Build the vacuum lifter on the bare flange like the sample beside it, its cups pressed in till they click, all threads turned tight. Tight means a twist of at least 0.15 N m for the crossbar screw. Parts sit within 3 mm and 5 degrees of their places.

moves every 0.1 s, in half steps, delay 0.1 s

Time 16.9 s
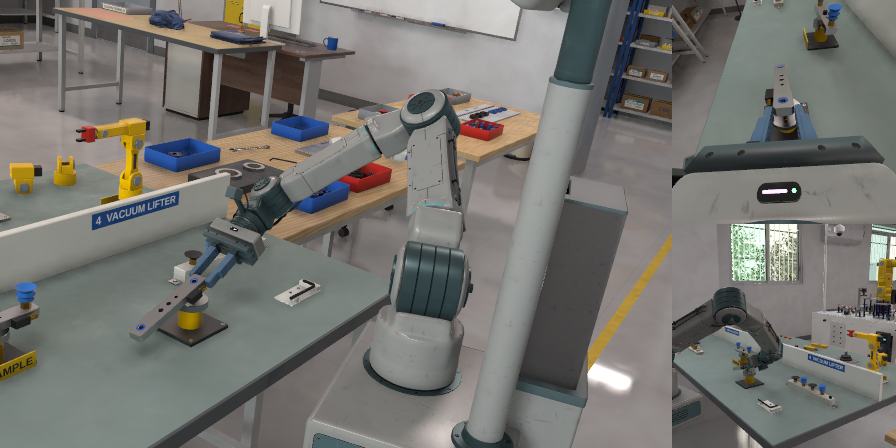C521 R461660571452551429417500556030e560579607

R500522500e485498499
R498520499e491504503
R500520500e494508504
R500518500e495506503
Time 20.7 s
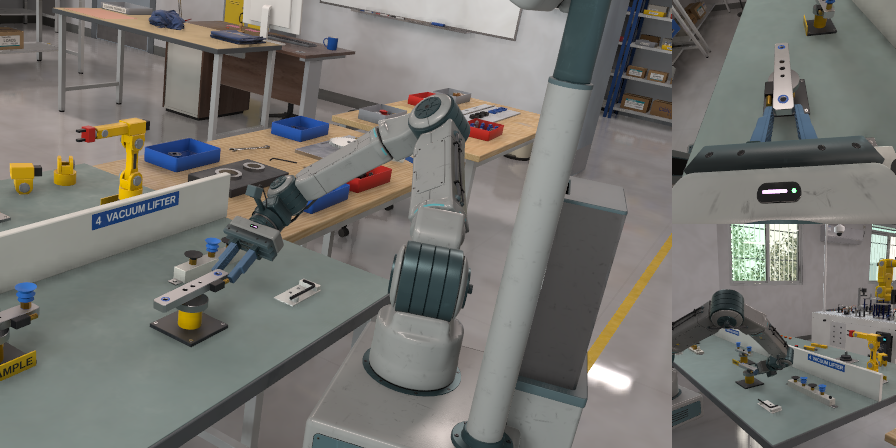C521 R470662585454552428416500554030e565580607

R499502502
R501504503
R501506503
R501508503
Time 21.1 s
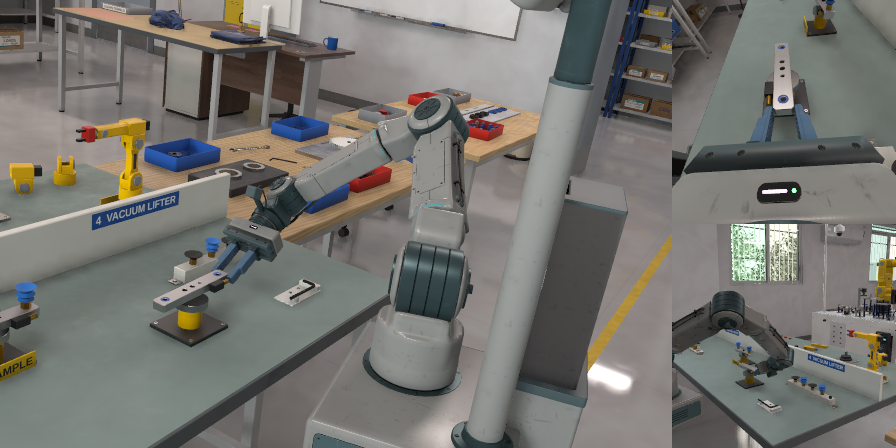C521 R470663585454552428416500554030e565581607

R500510500
R500510500
R500506500
R502504501
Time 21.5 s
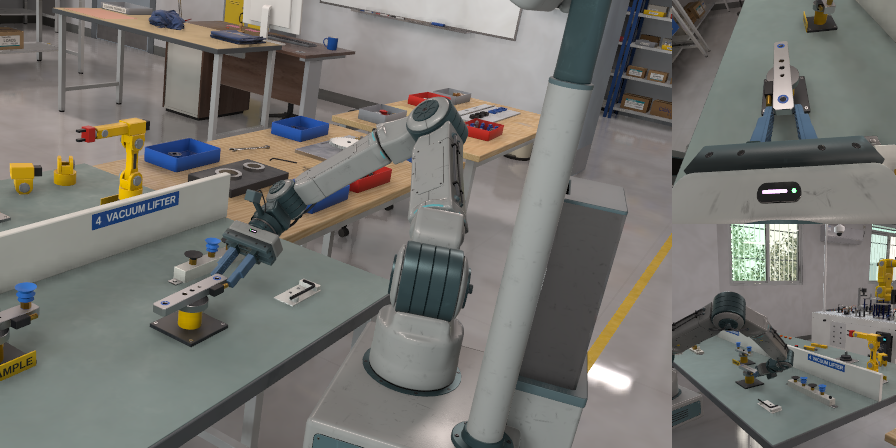C521 R470665585454552428416500554030e564582608

R502506501
hold
hold
hold
R500502500503500499520
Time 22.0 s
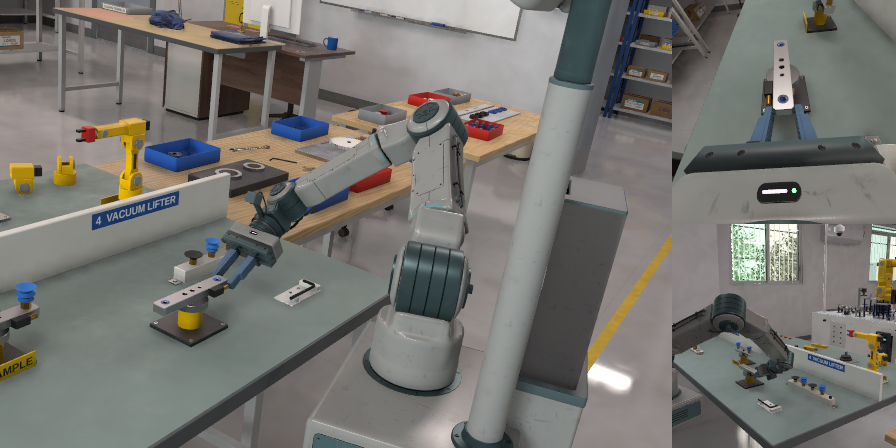C521 R470666585453551428416500554030e565583608

hold
hold
hold
hold
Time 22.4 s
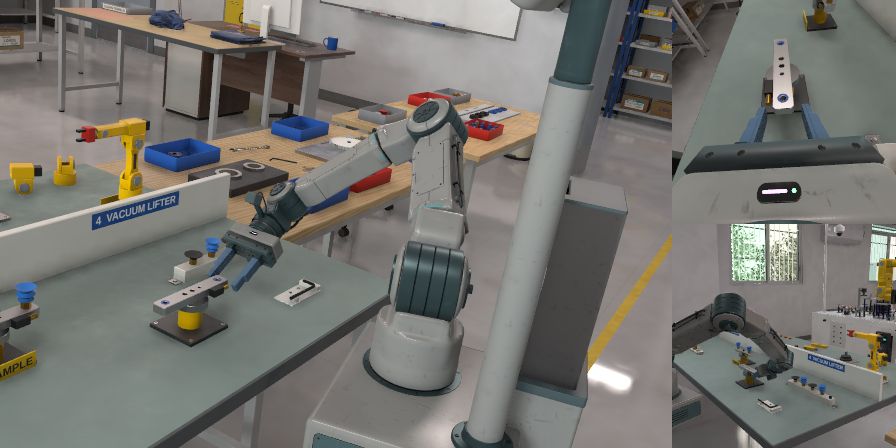C521 R470666586453552429416500555050e565582608

hold
R506474515499502496500
R513452532501508490500
R515452556506522475500
R514464578511538461500
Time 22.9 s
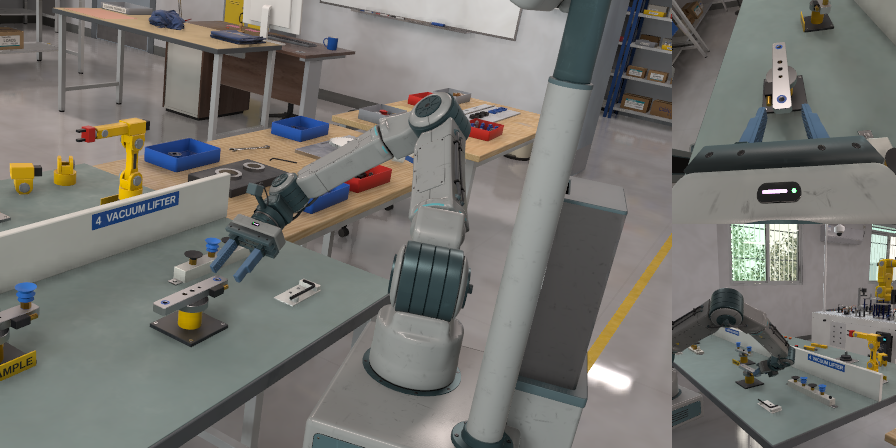C521 R471661589454554430418503557050e565578605

R513472595513550454500
R517478607513558454472
R518486611514564458500
R519496614514566463500
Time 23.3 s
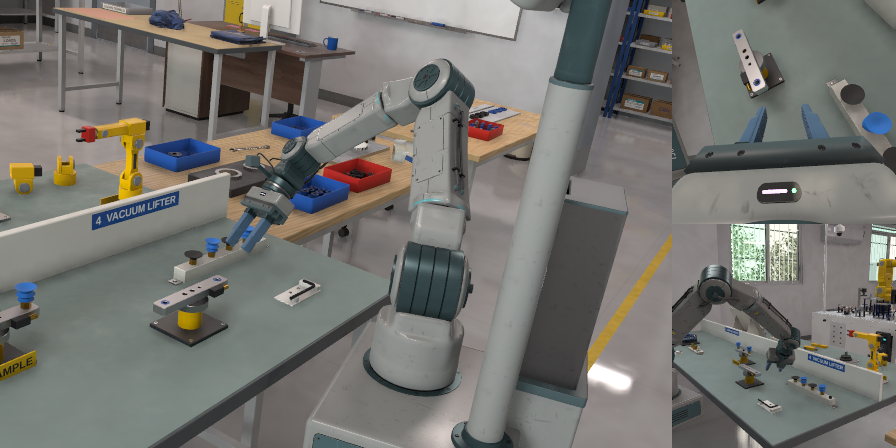C521 R475654609454575452447519582038e560561593

R520502616516570470500
R520506618518572477500
R520512616518574483500
R519516616518574489500
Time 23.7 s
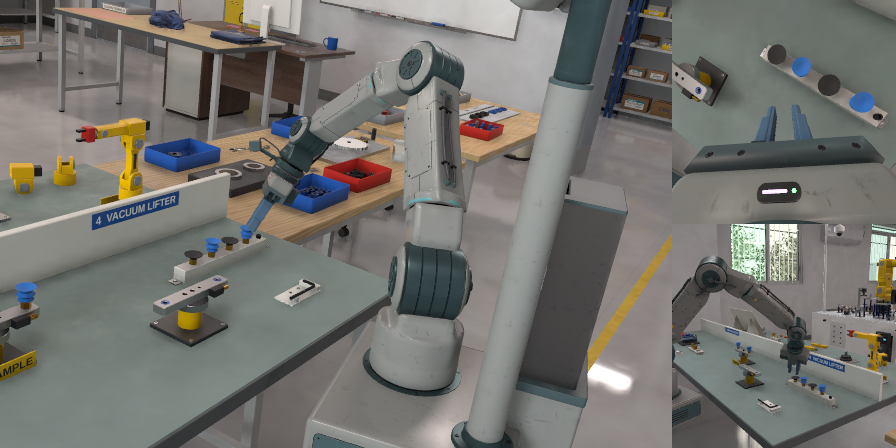C521 R479654634456589486500516599022e552553586

R518520611518572496500
R519522603518568502500
R515522583515556505500
R511520563513542506500
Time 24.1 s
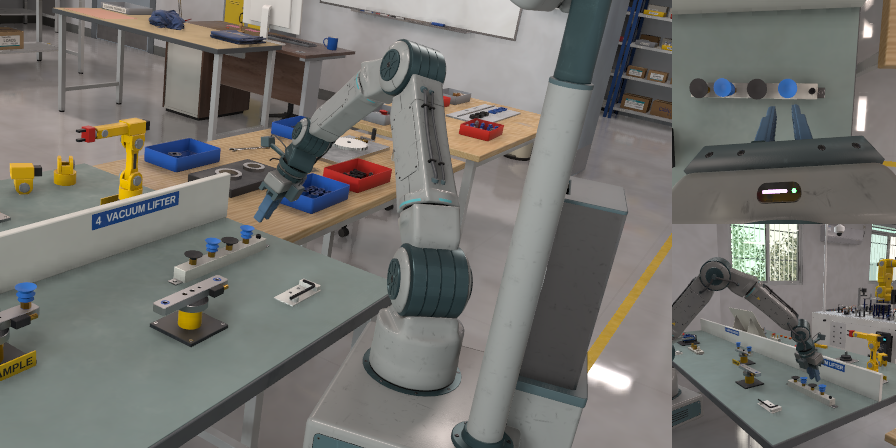C521 R483657658462590520552504585022e544554585

R508516540509528505500
R505510523506516502500
R503506509504508501500
hold
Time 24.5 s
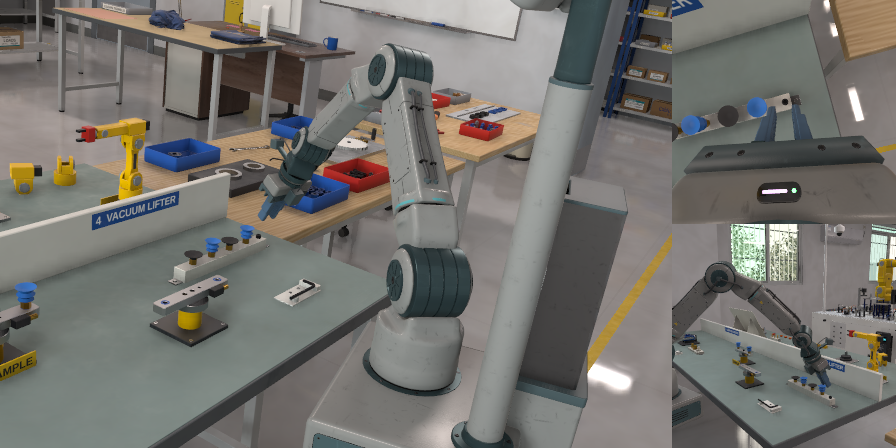C521 R485660668465587534570501571022e539556587

hold
R498500499
hold
hold
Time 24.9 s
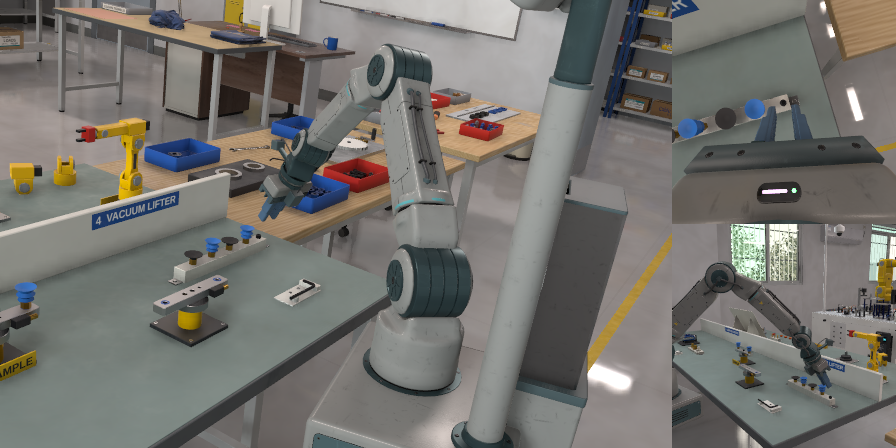C521 R485661668465587535571500570022e539556587

hold
R494518504
R486536510
R483544513
